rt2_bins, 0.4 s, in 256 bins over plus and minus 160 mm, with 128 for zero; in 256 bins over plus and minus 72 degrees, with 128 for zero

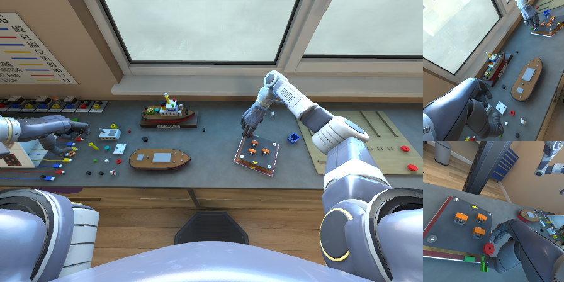R 516 -186 62, 0 0 -100, -74 67 0, 34, tips 15 22 125, 24 71 125, 6 71 125, -10 40 66, -22 39 60. L 344 421 232, 0 -1 -100, -88 48 0, 21, tips 17 -22 107, 17 -72 108, 6 -43 74, -10 -40 66, -21 -39 60. Base. Head 0 57. Camera 103 1 632, 54 0 -84, 0 -100 0

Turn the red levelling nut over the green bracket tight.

0 128 127 125 128 127 129 191 128 133 128 128 125 128 128 125 128 128 128 128 128 128 128 128 128 128 128 128 128 200 128 128 128 128 128 128 128 128 128 128 128 128 128 128 128 128 128 128 128 128
